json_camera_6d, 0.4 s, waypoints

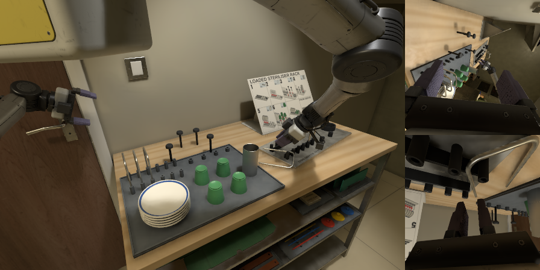R 318 22 791, -44 56 71, -42 57 -71, 20. L -411 -94 710, 78 15 61, 39 -88 -29, 94. Base. Camera 474, -6 -89 -45
{"right": {"position": [0.318, 0.022, 0.791], "rotation": [0.795, 0.606, 0.013, -0.420, 0.567, -0.709], "gripper": 0.020}, "left": {"position": [-0.411, -0.094, 0.710], "rotation": [-0.491, -0.458, 0.741, 0.386, -0.877, -0.286], "gripper": 0.094}, "base": [0.000, 0.000, 0.000]}

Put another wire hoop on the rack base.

{"right": {"position": [0.313, 0.056, 0.815], "rotation": [0.793, 0.609, 0.001, -0.428, 0.559, -0.710], "gripper": 0.020}, "left": {"position": [-0.412, -0.094, 0.710], "rotation": [-0.491, -0.458, 0.741, 0.386, -0.877, -0.286], "gripper": 0.094}, "base": [0.000, 0.000, 0.000]}
